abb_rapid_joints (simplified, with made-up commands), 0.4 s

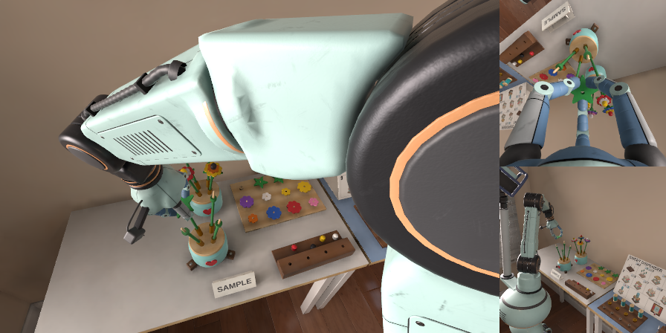R joints -43 10 103 -21 63 20, 369 252 1104, 17 -17 -97, 83 55 5, 22, tips 0 -13 146, 11 6 146, -28 16 146. Torso joints 281. Base. Head -16 46. Camera 49 187 1533, 67 -19 -72, -28 -96 0
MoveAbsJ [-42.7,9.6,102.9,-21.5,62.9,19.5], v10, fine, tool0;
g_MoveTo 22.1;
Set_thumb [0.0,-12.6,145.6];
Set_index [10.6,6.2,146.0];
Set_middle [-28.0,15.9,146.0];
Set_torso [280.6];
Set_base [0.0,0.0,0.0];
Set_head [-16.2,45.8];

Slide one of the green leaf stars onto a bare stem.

MoveAbsJ [-45.2,11.3,104.8,-22.8,60.5,24.6], v80, fine, tool0;
g_MoveTo 7.4;
Set_thumb [0.0,-3.1,141.0];
Set_index [-1.9,-1.4,138.6];
Set_middle [-14.8,8.6,141.3];
Set_base [0.1,0.0,0.0];
Set_head [-16.1,45.7];
